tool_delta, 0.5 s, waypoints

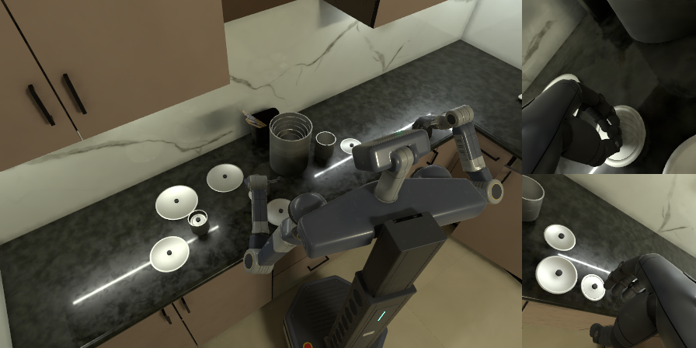R 649 1042 1065, 0 100 0, -26 0 97, 48, tips 15 15 124, 21 79 125, 4 79 125, -13 80 122, -27 81 109. L -41 1295 979, 0 100 0, 21 0 -98, 11, tips 16 -34 124, 23 -60 125, 6 -60 125, -10 -40 60, -21 -40 54. Base. Camera 1321, -1 77 64, 100 2 0

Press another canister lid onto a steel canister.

R501500500500500500501t500500500i500500500m500500500r500500500l500499500 L444522449500500500489t501483494i498508497m500510496r499498497l500499498 B500500500
